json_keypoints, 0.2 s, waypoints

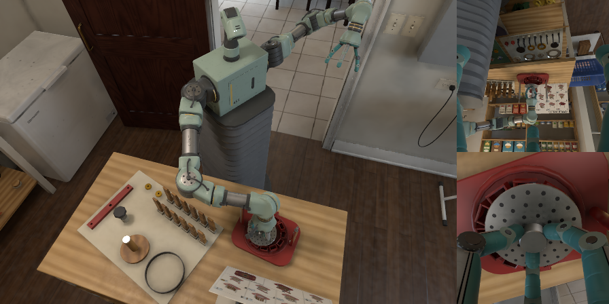R 551 -277 93, -1 0 -100, -93 37 0, 26, tips 0 -20 146, 19 11 146, -18 10 146. L 258 467 362, 22 -54 -82, 65 71 -29, 142, tips 0 82 147, 71 -41 147, -71 -41 147. Base. Camera 845 -632 1279, -47 34 -81, 62 78 -4
{"right": {"points": [551.7, -277.2, 212.8, 572.2, -285.8, 92.7, 529.6, -269.1, 92.9], "thumb": [0.0, -20.2, 146.2], "index": [18.7, 10.7, 146.3], "middle": [-18.1, 10.3, 146.1]}, "left": {"points": [231.5, 531.6, 460.2, 310.0, 524.5, 338.8, 205.3, 410.1, 385.9], "thumb": [0.0, 82.0, 146.6], "index": [71.1, -41.0, 146.5], "middle": [-71.1, -41.0, 146.5]}, "base": [0.0, 0.0, 0.000]}

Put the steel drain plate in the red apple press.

{"right": {"points": [554.1, -253.6, 197.5, 568.0, -259.0, 77.4, 539.5, -247.7, 77.5], "thumb": [0.0, -4.6, 139.3], "index": [-1.2, -1.3, 135.3], "middle": [1.6, -0.9, 135.2]}, "left": {"points": [231.3, 531.7, 460.3, 309.9, 524.7, 338.9, 205.1, 410.3, 385.9]}}
